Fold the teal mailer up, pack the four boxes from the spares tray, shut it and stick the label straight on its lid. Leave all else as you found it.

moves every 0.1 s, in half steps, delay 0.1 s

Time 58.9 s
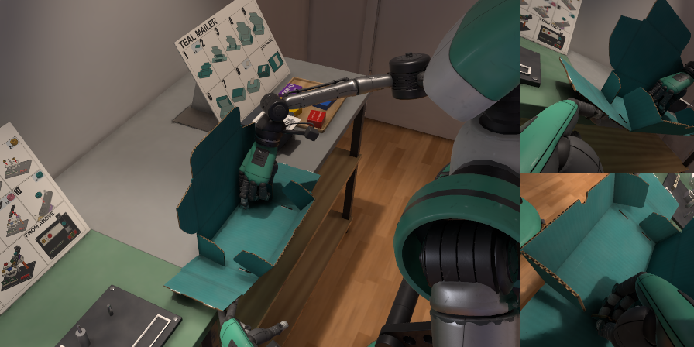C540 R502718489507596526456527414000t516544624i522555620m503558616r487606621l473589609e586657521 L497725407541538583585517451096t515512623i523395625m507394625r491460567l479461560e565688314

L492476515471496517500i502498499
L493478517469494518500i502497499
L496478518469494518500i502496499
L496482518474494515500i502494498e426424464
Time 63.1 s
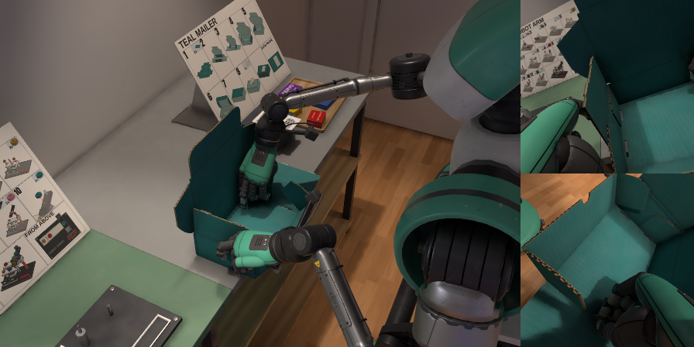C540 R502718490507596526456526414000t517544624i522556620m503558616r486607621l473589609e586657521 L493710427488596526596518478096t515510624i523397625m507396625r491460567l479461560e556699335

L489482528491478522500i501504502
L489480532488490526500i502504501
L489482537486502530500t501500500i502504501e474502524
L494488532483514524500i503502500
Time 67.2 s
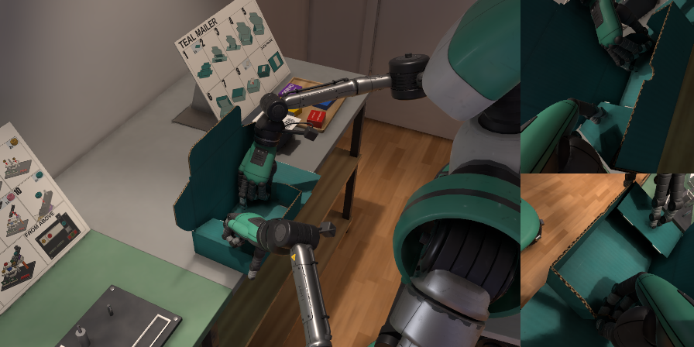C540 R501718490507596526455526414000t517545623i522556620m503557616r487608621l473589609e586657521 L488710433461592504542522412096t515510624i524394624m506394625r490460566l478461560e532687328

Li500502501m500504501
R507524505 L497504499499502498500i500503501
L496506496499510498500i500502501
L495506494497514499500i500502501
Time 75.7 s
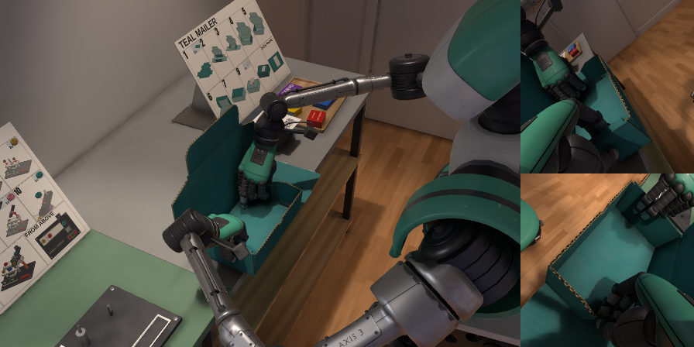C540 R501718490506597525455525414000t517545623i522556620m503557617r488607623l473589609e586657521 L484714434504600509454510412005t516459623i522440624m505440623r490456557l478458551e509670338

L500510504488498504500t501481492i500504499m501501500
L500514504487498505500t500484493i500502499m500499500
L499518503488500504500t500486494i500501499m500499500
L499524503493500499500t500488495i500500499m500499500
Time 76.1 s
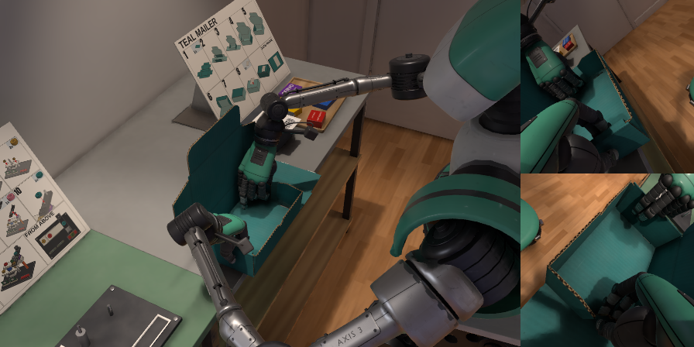C540 R501718490506596526455526414000t517545623i522557620m503557617r488607623l473589609e586657521 L484714434500600503454502411006t516460623i523439624m506438624r490456555l478458551e508669339

L499528503t499490496m500499500
Lt501490497i500502500m500501500
Lt501491496i500501500
Lt500491497
hold
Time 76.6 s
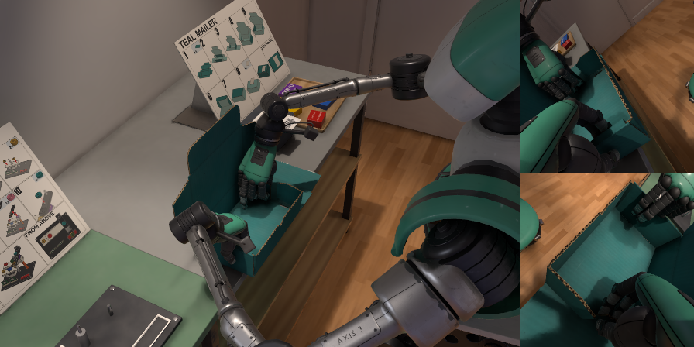C540 R501718490506596526455526414000t517545623i522557620m503557617r488607623l473589609e586657521 L484715434498600502454501411008t516462623i523439624m506439624r490457554l478458551e508669340

L497528499m500499500
L497532499t500491497
L497536499
L499538498
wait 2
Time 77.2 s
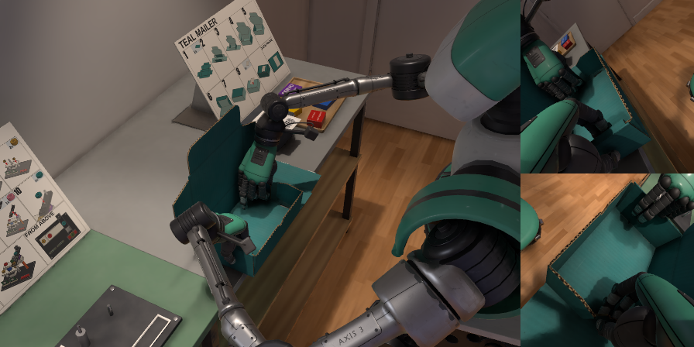C540 R501718490506596526455526414000t517545623i522556620m503557617r488607623l473589609e586657521 L484715434498600503454502411008t517462624i523440624m506438624r490457554l478458551e508670340

L501516502487500497500i500499500
L503500505479498502500t499492498
L503502510471500505500
L504506512469500509500t500493498i500499501m500499500
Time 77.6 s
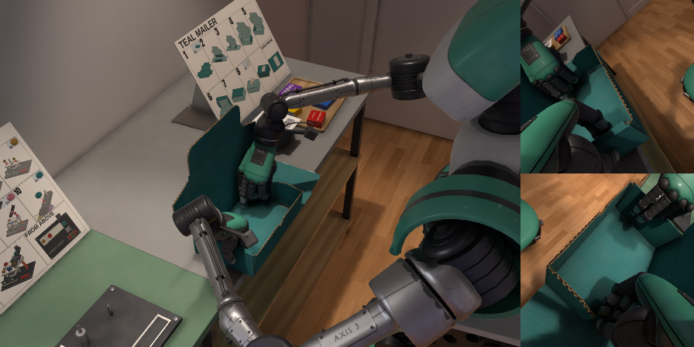C540 R501718490506597525455525414000t517545623i522557620m503557616r488607623l473589609e586658521 L484715434495600494455493411008t516462624i523439624m506438624r490456556l478458551e507669341

L505510511469500514500
L505514509471500514500t500493497
L502512508480500510500t500493498
R499502503500500500500 L496498502505500497500
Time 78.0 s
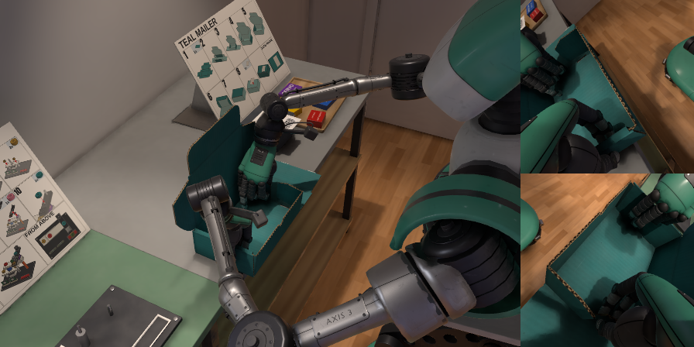C540 R501718490506597525455526414000t517545623i522557620m503557617r488607623l473589609e586657521 L484716435487596475456472415010t515463624i523438625m506437624r490456556l478458551e503667349

L497496499512500494500
Rr499503497 Lt500493498i500502499m500501500
R499502498r499503498
hold
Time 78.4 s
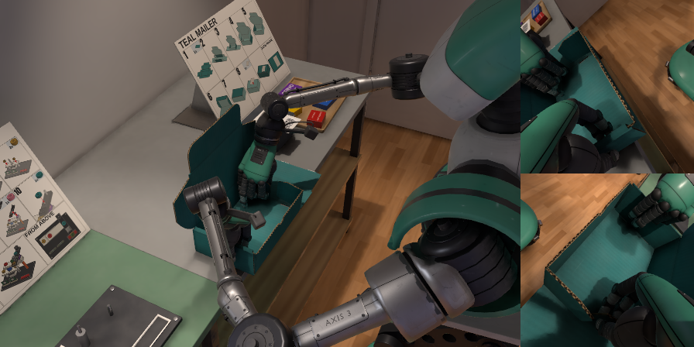C540 R501718490506597525455525414000t517545623i522557620m503556616r488605622l473589609e587658521 L484715435489597479456477413008t516460624i523437625m506436624r490456556l478458551e504667347

R502506499501500497500
R507516501504500494500
R510522502504500491500
R510524502
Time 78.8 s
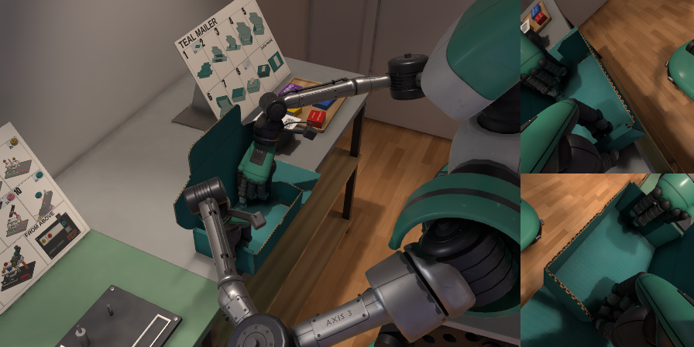C540 R501718490507596526455526414000t517545624i522557620m503556616r487608621l473589609e586657521 L484715435489597479456476414008t516460623i524437624m506436624r490456556l478458551e504667347

R510524502r501499500
Rr501498501 Lt501495499
R510524502504500491500r501497501
Rr502497502
Rr502496502 L498502501497500499500i499503499m500502499
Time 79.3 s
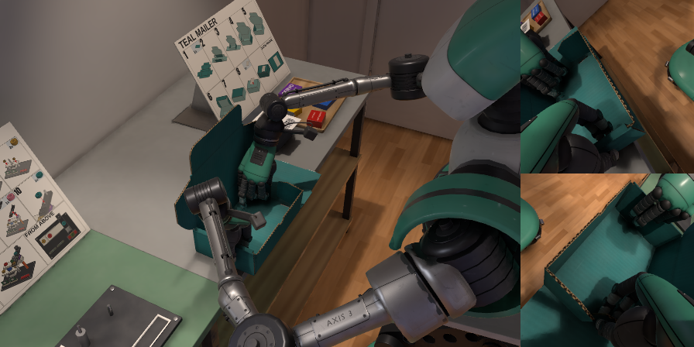C540 R501718490507596526455526414000t517545624i522557620m503556616r487607621l473589609e586658521 L484715435489597479456476413008t516460624i524437624m506436624r490456556l478458551e504667347

L500506504491500505500m500503499
L503508505488500506500
L502508504491500505500
hold
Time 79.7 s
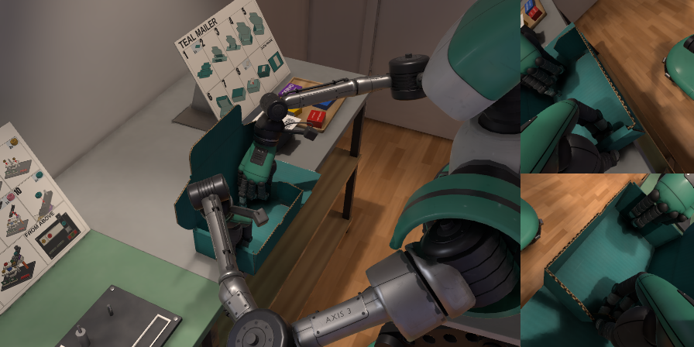C540 R501718490506596526455526414000t517545623i522557620m503556616r487607622l473589609e586658521 L484716435486596475456471415008t516461624i523438624m506438624r490456556l478458551e503667350

Lt501493497i500502500m500500501
hold
Lt501487495i500504499m500503499r500501501l500501501
Lt503476489i499510497m499510496
Lt505465481i498516494m499516492
L500504500m499515493
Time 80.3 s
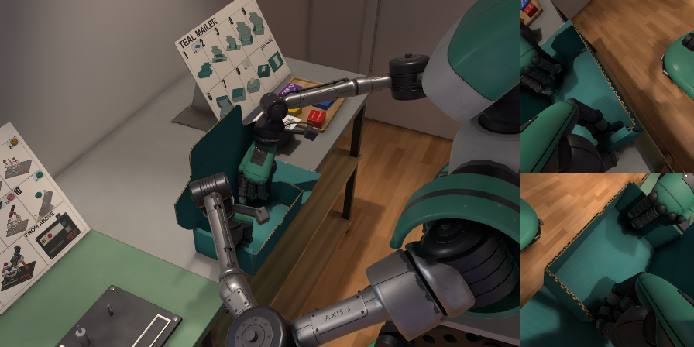C540 R501718490506596526455526414000t517545623i522557620m503556616r487607622l473589609e586658521 L484716435486595473457470415007t515460623i523438624m506438624r490457556l478459552e503667350

Lt505466481l501500499
Lr500500499
hold
Ll500499500
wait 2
L497500499508500494500
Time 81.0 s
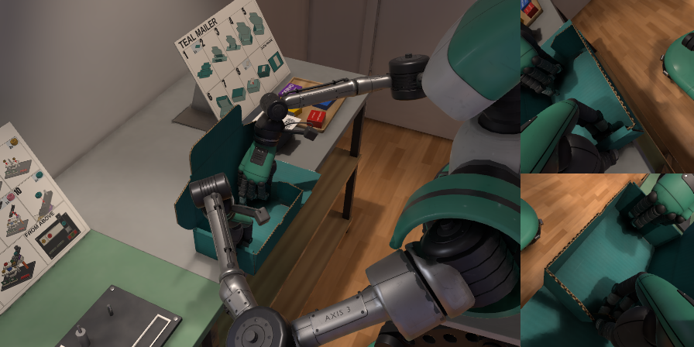C540 R501718490506596526455526414000t517545623i522557620m503556616r487607622l473589609e586658521 L484716435486595474456470415004t516459623i523440624m506439623r490457556l478458551e503667350

L496496496519500488500
L496492496525498487500
L495490494527498486500
L495490494528498484500
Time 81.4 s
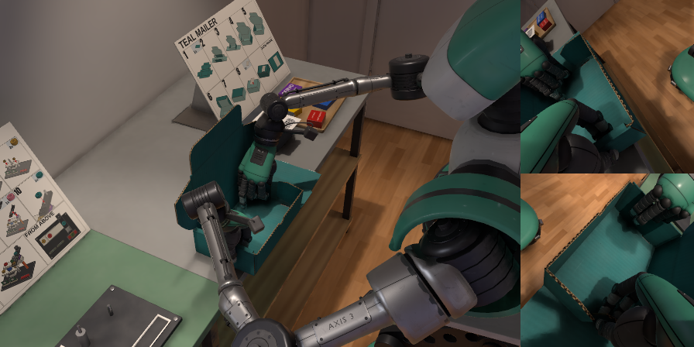C540 R501718490506597525455526414000t517545624i522557620m503556616r487607622l473589609e586658521 L484715435492599486455483413004t516460624i523441624m506441623r490456555l478458551e505668346

L492490493528498484500t505465480m499511495
L492490493528496484500
L492490493526496485500
L493492495517496489500
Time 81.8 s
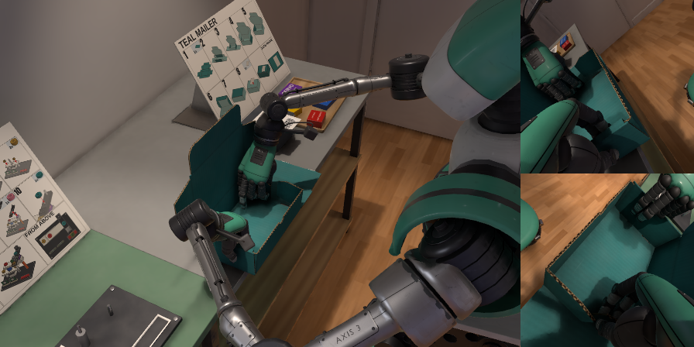C540 R501718490506597525455526414000t517545624i522557620m503556616r488608622l473589609e586658521 L484714434501600504453504412004t516460624i523441624m506441624r490456556l478458551e508670340

Lt505463479i498514495m499513493
hold
L495496498503498496500
hold
hold
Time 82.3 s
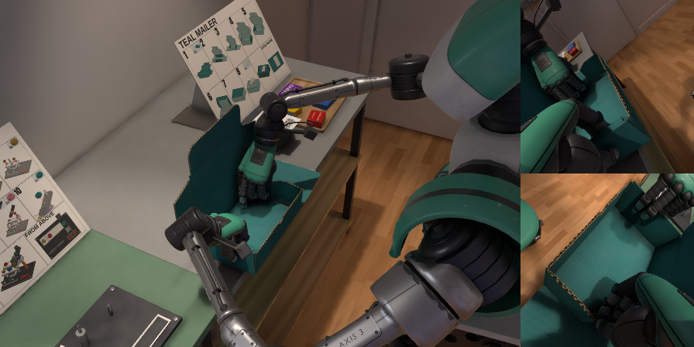C540 R501718490507597525455526414000t517545624i522557620m503556616r488608622l473589609e586658521 L484714434503600509454509412003t516459624i523441624m505441624r490456556l478458551e509671338

L496502500493498499500t504467482i498514495r500501499
L496506500487498502500t503473487i499510496m501509495
L496512500488496504500t502477490i499508497m501507496
L496516500490496503500t502480492i499506498m501506497
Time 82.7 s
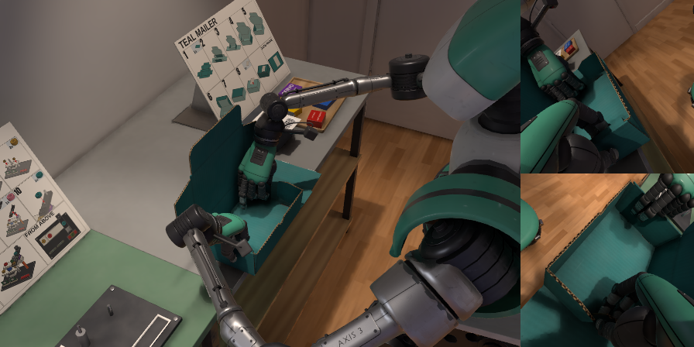C540 R501718490506597525455526414000t517545623i522557620m503556616r487608622l473589609e586658521 L484714434501600505453505412004t515459624i523441625m505440624r490456556l478458551e508670339

L495520498t501482493i499505498m500505498
L495524498t501484494i499505499m499504499
L496524497t501485495i499504499
Lt501486495m500503499
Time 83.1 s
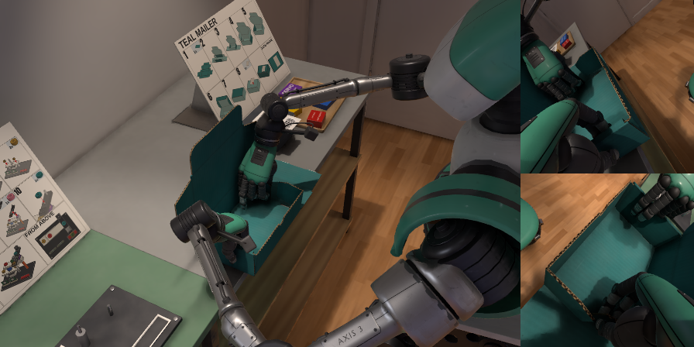C540 R501718490506596526455526414000t517545623i522557620m503556616r487608622l473589609e586658521 L484715434498600502454501411005t516460624i523440625m506440624r490456555l478458551e508670340

Lt501487495
hold
L495522498t500491497i500503499m500502499
L494508496t500497499i500501500m500501500
L494488496t500501500i500499500m500499500
L495448498i500499500m500499500
L496416502t500502500i500499499m500499499e481468498
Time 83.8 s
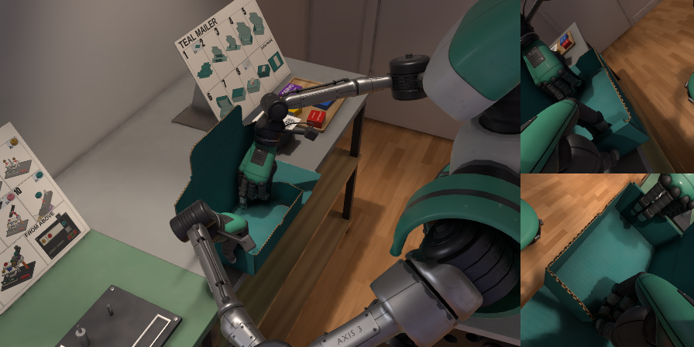C540 R501718490506597525455525414000t517545623i522557620m503556616r487608622l473589609e586658521 L484714434499600501454500411007t516460624i523438625m507438625r490457556l478458551e508670340

L503430519505498511500t500503500i500499499m499499499
L507468537511494521500t500508500i500495500m499495500r500500501l500501501
L511490548514492527500t500515500i500489501m500489501r500502504
L510496551515494526500t500519500i500484501m500484501r500501503l500502503
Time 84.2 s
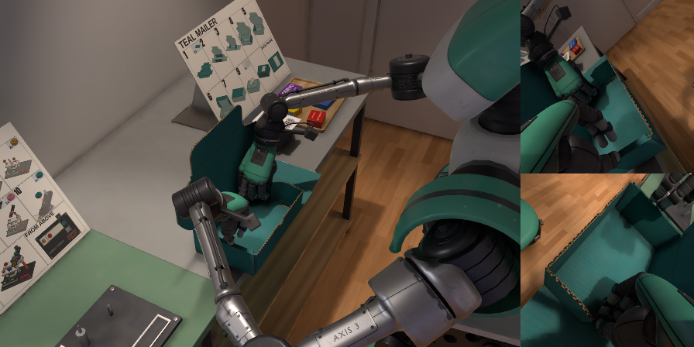C540 R501718490506596526455526414000t517545623i522557620m503556616r487608622l473589609e586658521 L484702437492600504456500410013t516464624i523436625m506436624r490457556l478458551e505666339

L520516557511496517500t499520500i500482500m500482500r500502506l501502506
L524540562506498508500t499517500i500484500m500484500l501501504
L512566546i500491500m500491500
L495582525t500506500i500498500m500498500r500500502l501500502
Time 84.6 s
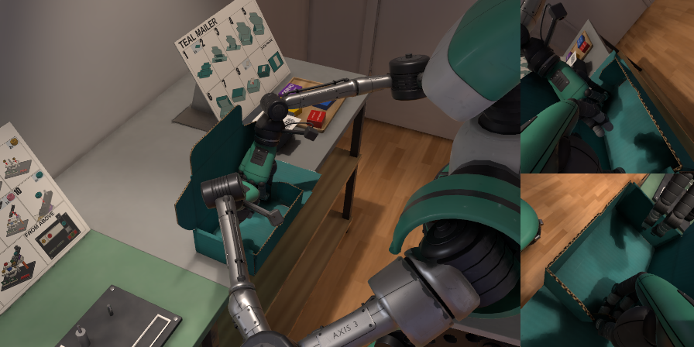C540 R501718490506596525455526414000t517545623i522557620m503556616r487607622l473589609e586658521 L487704449479597511459502409054t515486624i523417625m506416625r490459562l478461556e506669344

L490578507m500502500r500500502l500500502
L495558503r500500502
L497540499r500500502l500500501
L498528501
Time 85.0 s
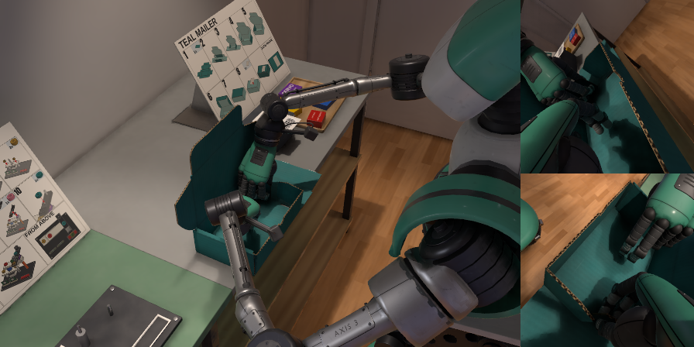C540 R501718490506597525455526414000t517545623i522557620m503556616r487607622l473589609e586658521 L487719452479597511459502409062t515492624i523414625m506414625r490459564l478460558e509674346

L500524500
L500530500l501500501
L497532499
Lt502498500i501499500
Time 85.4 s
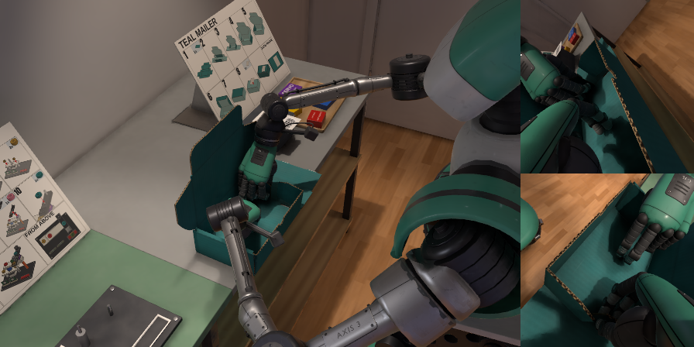C540 R501718490506596526455526414000t517545623i522557620m503556616r487608622l473589609e586658521 L487721452478597513459503409063t514493624i523416625m506415625r490459565l479461559e510675346

Lt502497500i502498500
hold
Lt503496501i502498501
Re496520488 Li502498501
Re499538480
Re501550475 Lt503495501i502497501
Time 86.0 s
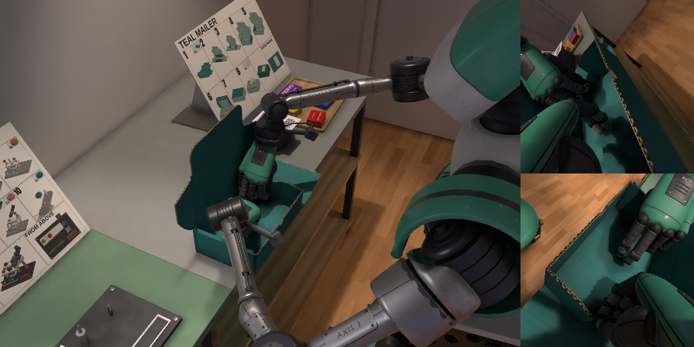C540 R501718490506596526455526414000t517545623i522557620m503556616r487608622l473589609e586659520 L487721452478597513459503409063t514493624i524416625m506415625r490459566l479461560e510675346

Re499552471
Re498550470
Re496548466 Lt503495500
R507522501t503523489i499490496m501494497r500499500e495546464
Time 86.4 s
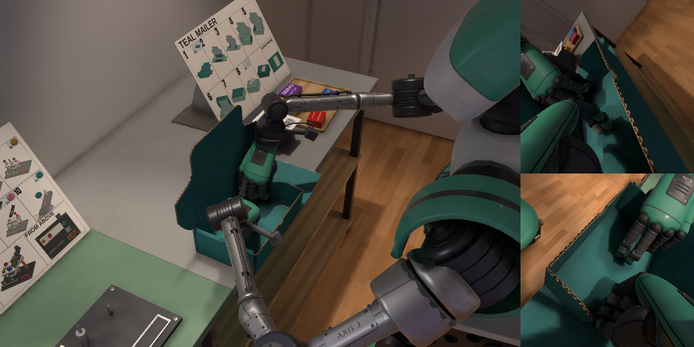C540 R501718490506596526455526414000t517545623i522557620m503556616r487608622l473589609e587668516 L487721452478597513459503409063t515493625i524416626m506415625r490459566l479461560e509675346

R508512503t501509497i500496499m500498499e494530474 Lt503495500i501497500
R508498503t500499500i500501500m500501500r501500500 Li501496500
R505464502501502493500m500501500r501499501l500501500 Lt503494500
R505428502495506498500t501499499i500502500m500502500l500502499
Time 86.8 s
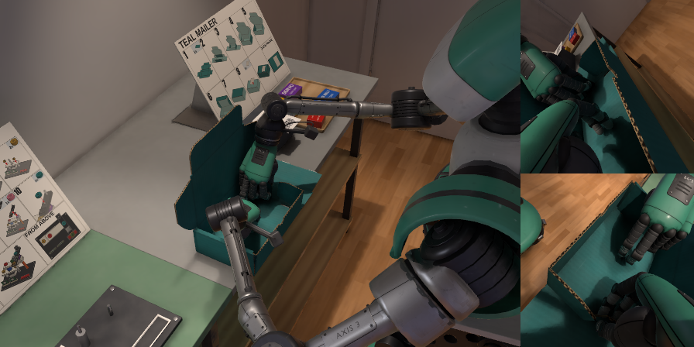C540 R503718490509596526456527415000t516543624i523558621m502557617r487608621l473589609e588674511 L487721452478597513459503409063t515493624i524415625m506415625r490459566l479461560e509675346

R509414504483516506500t501498499i500502500m500502500l500503499
R516428505470526511500t500494500i500506502m500506502l500505498
R530456516465536511500t499481501i500516504m500516506l499510496 Lt503494501
R541478528467540506500t499475501i499523504m500524507l500509496
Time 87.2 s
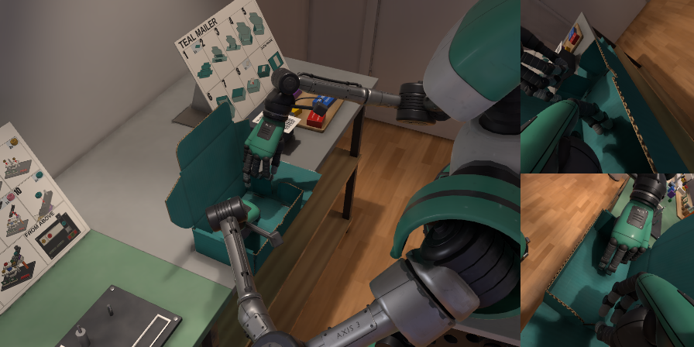C540 R506702490506599511443512419008t517539623i523562622m502562618r487608622l473592608e592673515 L487721452478597513459503409063t515492624i524415625m506415625r490459566l479461560e509675346

R550498537470542502500t499473501i499526503m501526506r500499500l499511495 Lt503493501
R553506543470544499500t499477500i499523501m501523503
R557510545470544497500i499514500m501514501
R557510545470544497500i499505499m501506500
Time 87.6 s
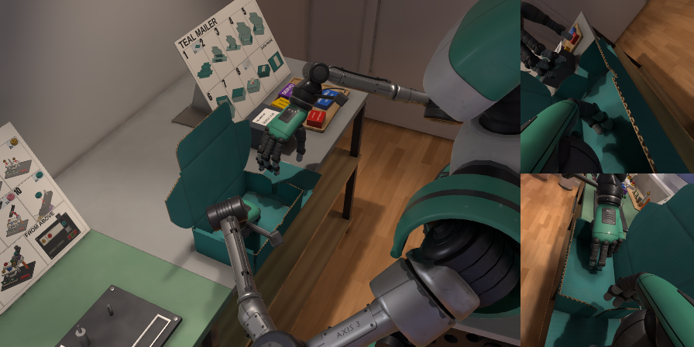C540 R517700496503599488421495439068t515509625i522592626m503592625r487607622l472603603e610674518 L487721452478597512459502409062t515492625i524415625m506415625r490459566l479461560e509675346

R558512544470544497500i500499500m501499500
R558514544472544498500i500497500m500497500
R560528539469542500500i500496500m500496500 Li500496500
R562542534465538502500i500496500m500496500
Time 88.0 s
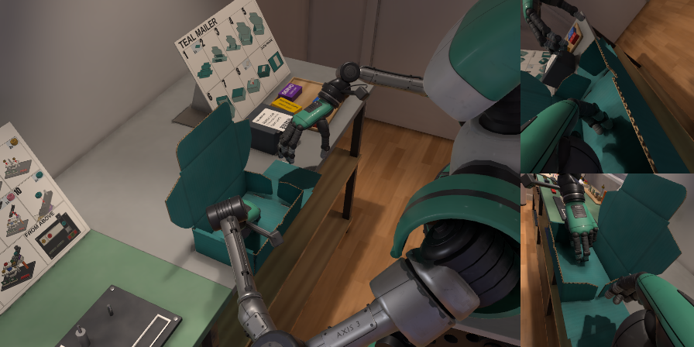C540 R529702504496594467406485469073t515504624i521593625m504593625r487607622l472604602e632672519 L487721452478597512459502409062t515492625i524415625m506415625r490459566l479461560e509675346

R565550530463536503500e582528441 Lt503493500
R565552530463536503500l500499501 Li500496501
R566554529463538503500l500498501 Lt503492500
R566556529463538503500l500497502
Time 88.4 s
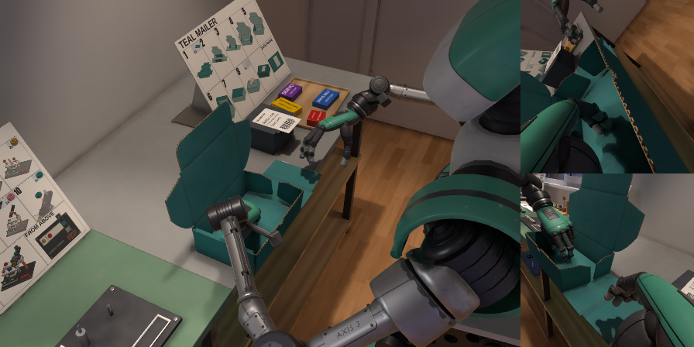C540 R542710510481583447402478500070t515504624i521590625m504590625r487607622l472604602e649675508 L487721452478597512459502409062t515492625i524415625m506415625r490459566l479461560e509675346

R566556529463536503500l500497502
R563552527464534505500l500498501 Lt504493500
R542536517477522503500l500498501
R514518506489510501500l500497501 Li501496500
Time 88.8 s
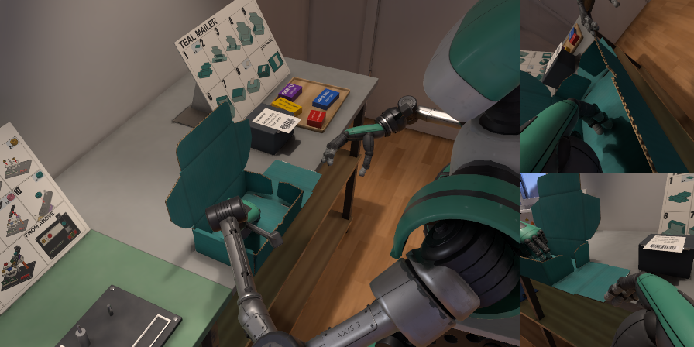C540 R556720515463567435407478530070t515504624i521590625m504590625r487607622l472599605e660681492 L487721452478597513459503409062t515492624i523415626m506415625r490459566l479461560e509675346

Rl500497502
Rl500496502
R496502502501498497500
Rl500496502 L500532500i501497499
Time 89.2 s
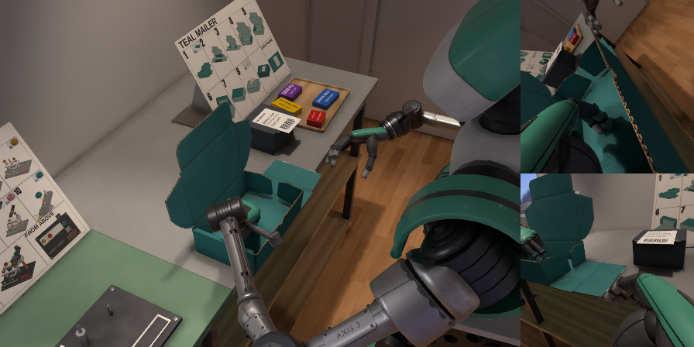C540 R556721515462565435408479533070t515504624i521590625m504590625r487607622l472596607e661682489 L487721452478597513459503409062t515492624i524414626m506415625r490459566l479461560e509675346

hold
Rt500496500i500504500m500502500r500494501l500497501
Rt500491500i501508501m501507501r500466498l502483503
Rt500486499i502514499m502513500r502438473l505460494 Lt504492500i500497501
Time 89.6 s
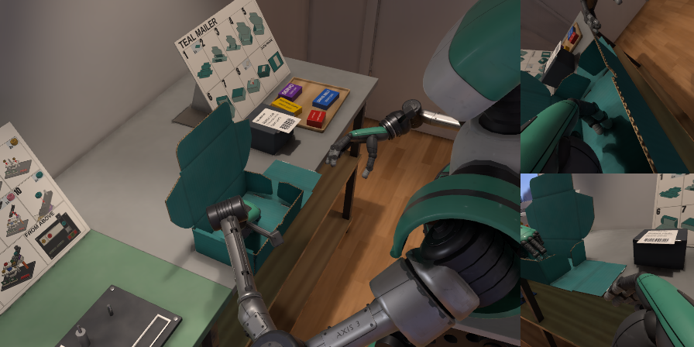C540 R556721515463566435408479532073t515503624i521592626m504591625r487603622l472591608e661682489 L487721452478597512459502409062t515492624i524414625m506415625r490459566l479461560e509675346

Rt500487499i502509500m502514500r502444452l507447468
Ri502507498r503469448l504465453
Ri501503499m501505500l502487459
L500532500497500499500
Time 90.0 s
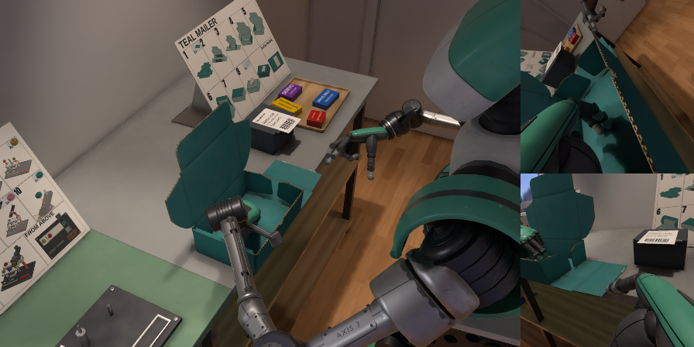C540 R556721515463566435408479532096t515488623i523603625m506605625r490541573l479537572e661682489 L487721452478597512459502409062t515492624i524414625m506415625r490459566l479461560e509675346

Rr500499497l501500496
R498514505492500502500l501500498 Lt505492500i501498501
R501536506479502506500r500500499
R505554506467504510500
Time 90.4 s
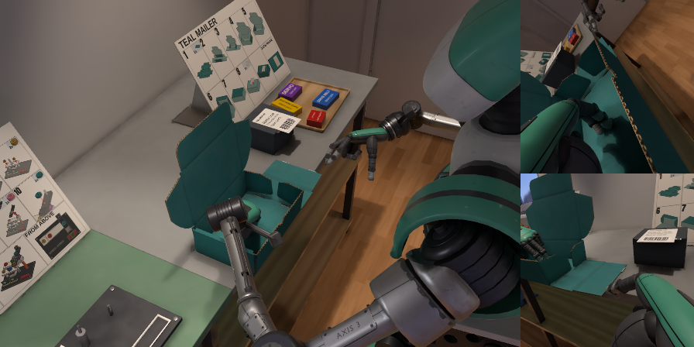C540 R556722515462563432408479533096t515488623i524602625m507606626r490540567l479538561e660682489 L487721452478597513459503409062t515492624i524414625m506415625r490459566l479461560e509675346

R508560507463504512500l500500499
R503556501465504511500
R488546486467502510500
R478540475467500510500 Lt505491501
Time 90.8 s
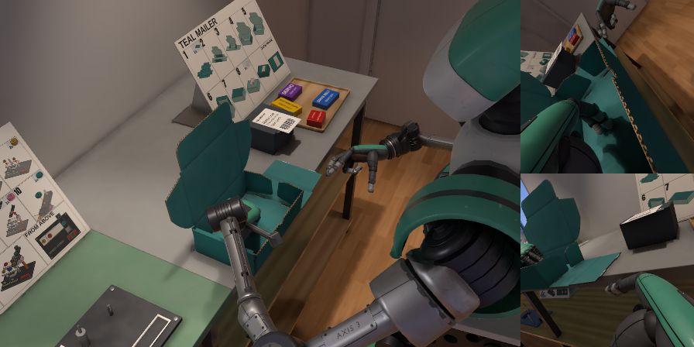C540 R557732515455541420411481540096t515488623i524603625m507606626r490540566l479539560e652689486 L487721452478597513459503409062t515492624i524415626m506415625r490459566l479461560e509675346

R476538470468498512500
R473532464471498510500
R467518456479498508500
R461508450485498505500e484512481 Lt503495500i500497500
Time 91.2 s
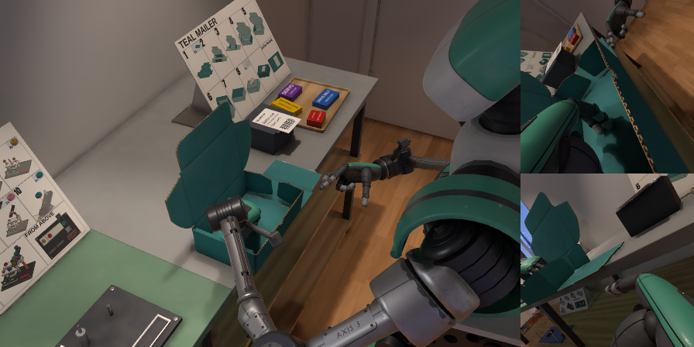C540 R552738507454519413412482543096t515488623i524603625m507606626r490540566l479539560e643695484 L487720452478597513459502409062t515492625i524415626m506415625r490459566l479461560e509675346

R461506446487498505500 Lt501494500i500501500m500503500l500500499
R459504445490498503500 Lt501489499i500504499m500505499r500500497l500500497
R457500441 Lt501486499i500505500m500506499
R461486450 Lt501488499m500503499r500500497
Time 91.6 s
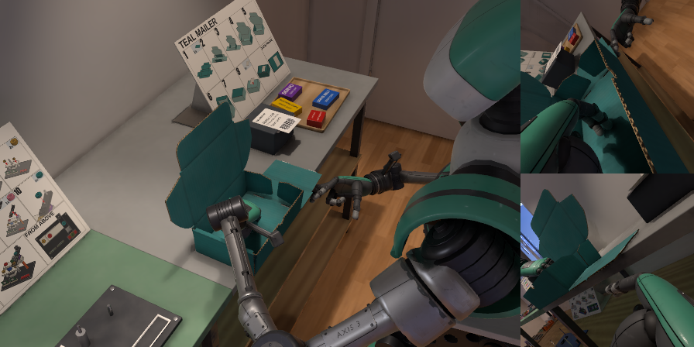C540 R545738495455510411411483543096t515488623i524603625m507606626r490540566l479539560e639698479 L487721452478597512459502409061t514493624i523415625m506418625r490459564l479460558e509675346

R478466473500500500500 Lt501491500i500503501m500499501r500500497l501500498
R493452495505500497500 Lt502497501i500502501m500497501l501499498
R498456505516500492500 Lt502499501i501501501r500500497l500500498
R496466504525500487500 Lt503500500i501500500m500498500r500499498l500499498
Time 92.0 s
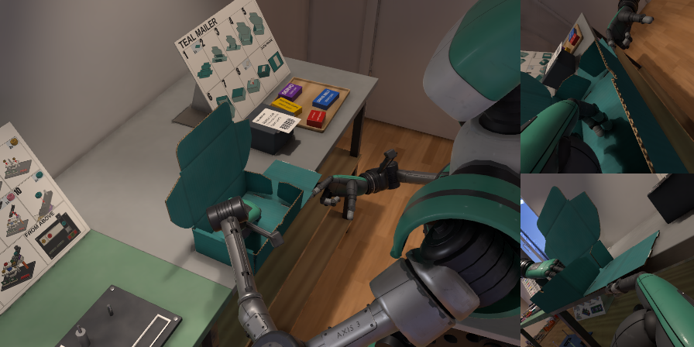C540 R541731490455514412411483542096t515488623i523603625m507606626r490540566l479539560e642698475 L487721453478597513459503409056t513489624i523417625m506418625r490459561l479460555e510675346

R491470505529502487500i500503499 Lm500498500r500499500l499500500
R488470504529502487500i501505498e535474525 Lt502500500i501499500r500500502l500500501
R484472504529502487500 L496530496l500501502
R481476503529502487500i502505498 Lt502501501i501499501r500501503l501501502
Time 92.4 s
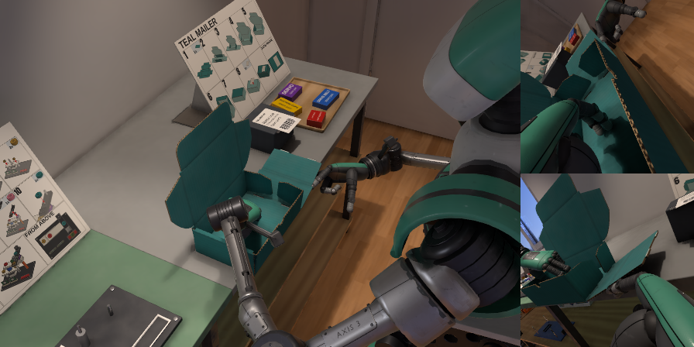C540 R540725491457535417410483540096t515488623i523603625m507606626r490540566l479539560e650693479 L487721453478597513459503409058t513489624i523417625m506416625r490459561l478460555e510675346

R480480501529502487500i502506498 Lm500499500l501500502
R479478499529502487500i502507498
R479478499529502487500i502507497 Lr500500501l500500501
R483482502524502490500
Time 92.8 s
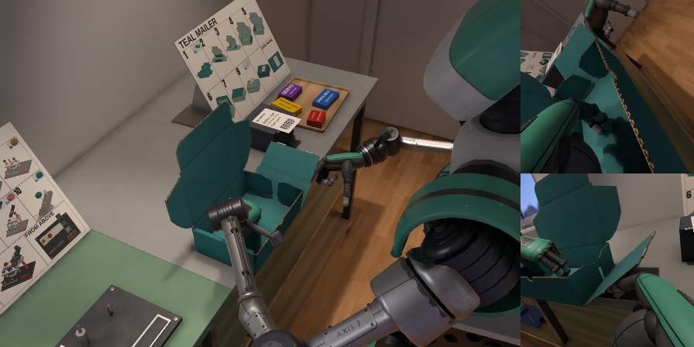C540 R537721491460556427409483537096t515488623i523605624m507606626r490540566l479539560e654688486 L487721453478597513459503409058t513489624i523417625m506415625r490460563l479460557e510675347

R487490502513502495500i502505498 Lr500500501l500500501
R494498501 Ll500500501
Lt502502500
Ri502506498
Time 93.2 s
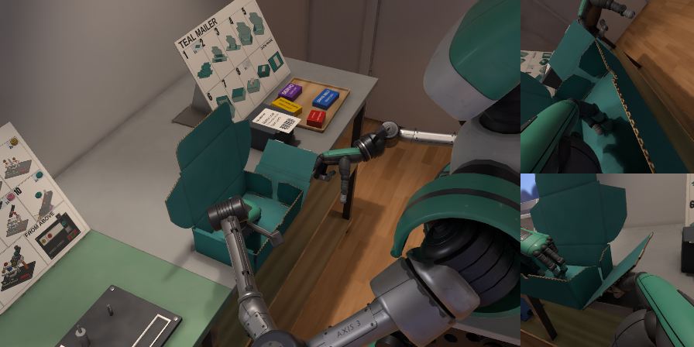C540 R536719492461563433409483537096t515488623i523606624m507606626r490540566l479539560e656685490 L487721453478597513459503409058t513489624i523417625m506415625r490460564l479461558e510675347

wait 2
Ri502503499
Ri502502499
hold
Ri502501500
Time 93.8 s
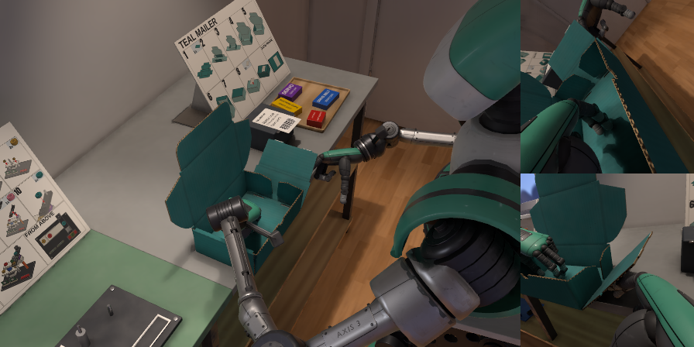C540 R536719492461563433409483537096t515488623i524608623m507606626r490540566l479539560e656685490 L487721453478597513459503409058t513489624i523417625m506415625r490460564l479461558e510675346

Ri502501500
Ri502500500
hold
Ri501499500
hold
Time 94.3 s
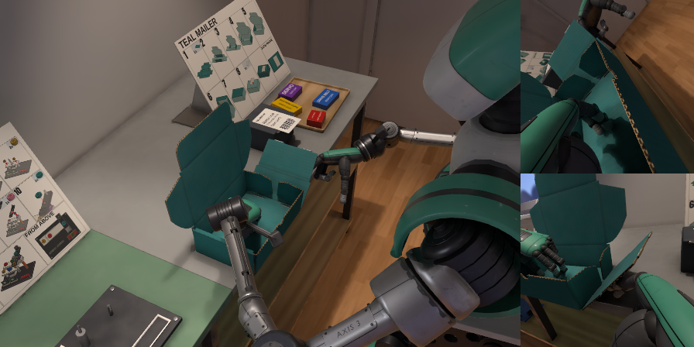C540 R536719492461563433409483537096t515488623i524608623m507606626r490540566l479539560e656685490 L487721453478597513459503409058t513489624i523417625m506415625r490460564l479461558e510675346

hold
Ri501499501
hold
hold
R485494501513496495500t500501501i501496501m500498500
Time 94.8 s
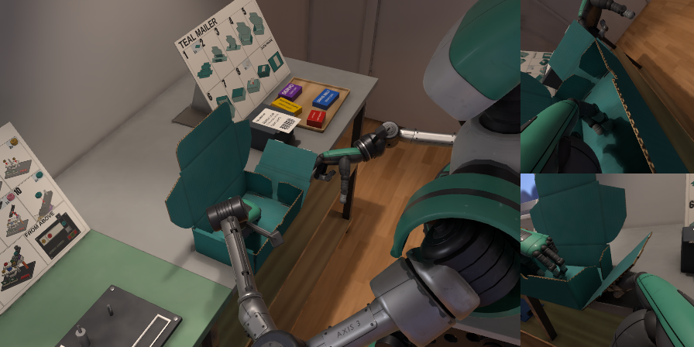C540 R536719492461563433409483537096t515488623i524607624m507606626r490540566l479539560e656685490 L487721453478597513459503409058t513489624i523417625m506415625r490460564l479461558e510675346

R476484501528494493500
R470478502536492491500
R471480501535492489500
R470480499534490492500
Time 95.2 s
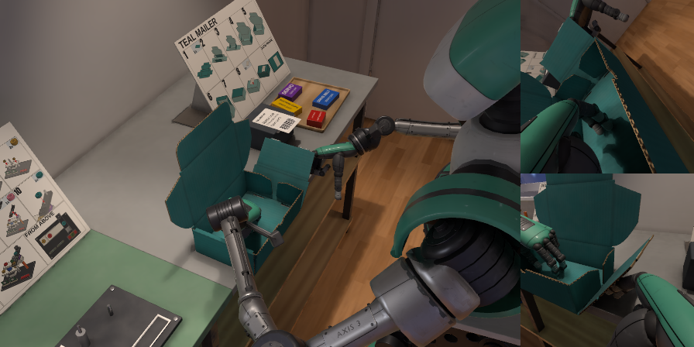C540 R532717492467576445407481530096t515489623i524601625m507604626r490540566l479539560e654682497 L487721453478597513459503409058t513489624i523417625m506415625r490460564l479461558e510675346

R471482497533488494500i501501500
R473484496534486496500i501500500
R475484495533486494500i501500500
R481488494528486497500
